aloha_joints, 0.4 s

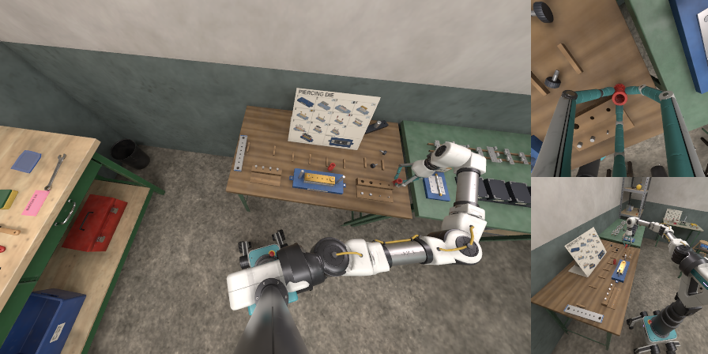R joints 88 105 -83 63 -87 89 -48, 274 -802 41, 0 0 -100, -99 -11 0, 24, tips 0 -17 199, 16 9 200, -17 10 199. Torso joints 259. Base. Camera 133 -28 938, 36 -9 -93, -26 -97 -1
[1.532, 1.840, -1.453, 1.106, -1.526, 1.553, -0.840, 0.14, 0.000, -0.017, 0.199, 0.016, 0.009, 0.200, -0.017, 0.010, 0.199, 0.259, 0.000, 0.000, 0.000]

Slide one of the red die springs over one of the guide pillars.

[1.530, 1.841, -1.403, 1.110, -1.546, 1.595, -0.836, 0.05, 0.000, -0.013, 0.198, 0.009, 0.004, 0.198, -0.011, 0.006, 0.197, 0.259, 0.000, 0.000, 0.000]
